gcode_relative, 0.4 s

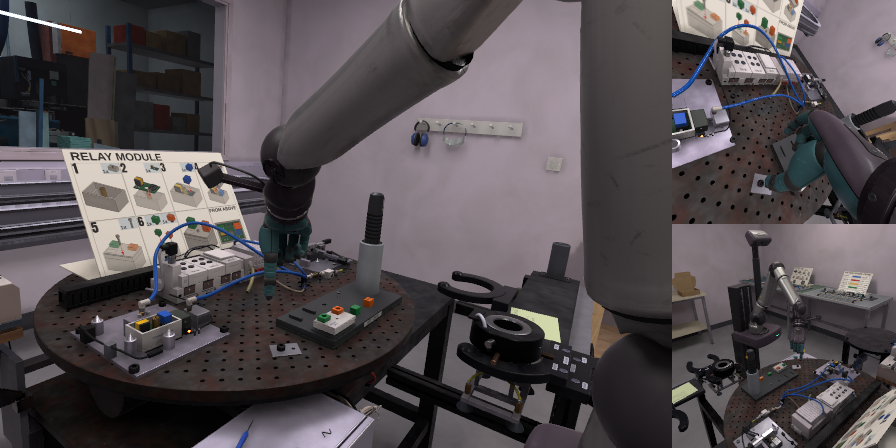R 526 -188 1008, 4 0 -100, 45 -89 2, 50, tips 15 2 124, 15 91 125, 6 43 74, -10 40 66, -22 39 59. Base. Camera 224 356 1237, 34 -92 -21, -93 -36 9

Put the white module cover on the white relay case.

G91 G1 X-38.4 Y-28.2 Z0.9 A0.1 B0.7 C-16.4 S50.2
